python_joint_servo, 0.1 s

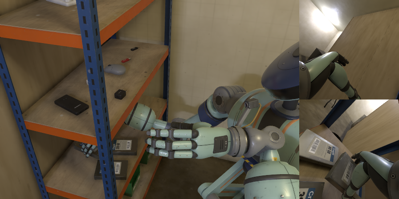R joints 12 33 36 83 -129 80 105, 492 -602 79, 23 -26 -94, 82 57 4, 96, tips 6 -3 124, 23 125 114, 1 109 127, -17 108 122. L joints 86 28 -45 137 22 -92 123, 468 15 636, 59 -79 -16, -77 -49 -41, 96, tips 15 12 123, 21 -106 124, 4 -106 125, -13 -107 122. Torso joints 129. Camera 706 427 1037, -36 -74 -56, -90 44 -1
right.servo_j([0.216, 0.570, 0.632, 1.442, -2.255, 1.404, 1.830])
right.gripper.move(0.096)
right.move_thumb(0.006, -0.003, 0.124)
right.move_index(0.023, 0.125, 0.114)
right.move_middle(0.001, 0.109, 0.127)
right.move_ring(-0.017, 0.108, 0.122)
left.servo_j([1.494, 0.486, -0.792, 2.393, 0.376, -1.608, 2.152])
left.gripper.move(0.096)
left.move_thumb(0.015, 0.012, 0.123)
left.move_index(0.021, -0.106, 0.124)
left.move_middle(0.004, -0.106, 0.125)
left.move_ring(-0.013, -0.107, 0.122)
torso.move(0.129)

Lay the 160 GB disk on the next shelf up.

right.servo_j([0.057, 0.497, 0.764, 1.670, -2.282, 1.429, 1.950])
right.gripper.move(0.090)
right.move_thumb(0.001, 0.026, 0.125)
right.move_index(0.023, 0.127, 0.114)
right.move_middle(0.002, 0.092, 0.129)
right.move_ring(-0.016, 0.091, 0.125)
left.servo_j([1.495, 0.486, -0.790, 2.393, 0.378, -1.609, 2.152])
